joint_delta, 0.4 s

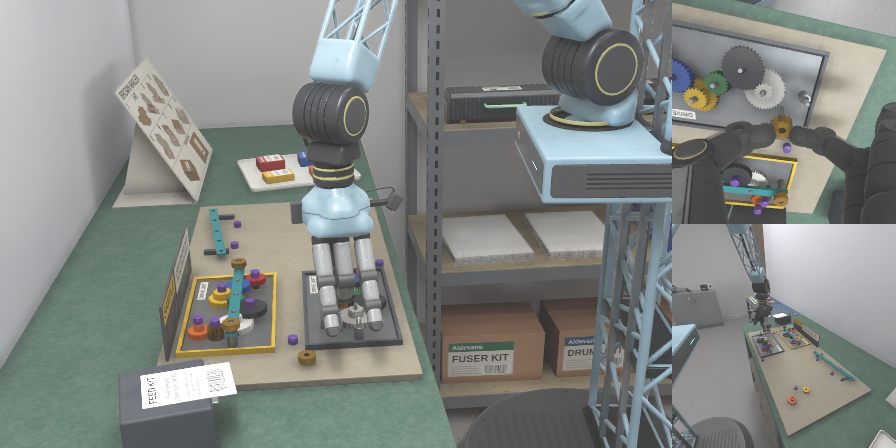R joints -26 36 20 114 -19 33 -46, 500 406 82, -1 2 -100, -26 97 2, 13, tips 0 -21 158, 30 113 167, 0 15 160, -30 110 169. Torso joints 522. Base. Camera 407 1512 639, 8 -92 -37, -100 -7 -3

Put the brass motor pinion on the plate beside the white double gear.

R496510495498495493503487t500503499i500503497m500496498r500506495 B500500500
